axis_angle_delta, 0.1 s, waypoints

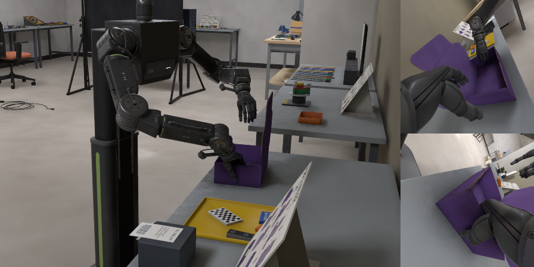R 511 -99 846, 33 9 -94, -33 94 -3, 3, tips 11 29 103, 16 45 104, 3 45 103, -10 45 101, -23 45 92. L 412 170 989, 12 -14 -98, -66 73 -18, 65, tips 13 0 105, 18 -78 105, 4 -79 105, -10 -78 102, -23 -78 90. Base. Camera 1200 -1564 1458, -48 84 -27, 87 50 2

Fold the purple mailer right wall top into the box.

right position: 4.3 -1.3 -0.4; rotation: -0.39 -0.50 -0.77 0.9; gripper: 0.0; thumb: 0.7 3.3 -1.8; index: 0.0 -1.7 -0.9; middle: 0.1 -0.5 -0.3; ring: 0.0 -0.3 -0.1; little: 0.0 0.0 0.0
left position: 0.1 0.2 0.0; rotation: 0.76 -0.10 0.64 0.2; gripper: 6.5; thumb: 0.0 0.0 0.0; index: 0.0 0.0 0.0; middle: 0.0 -0.1 0.0; ring: 0.0 0.0 0.0; little: 0.0 -0.1 0.0
base: 0.0 0.0 0.0
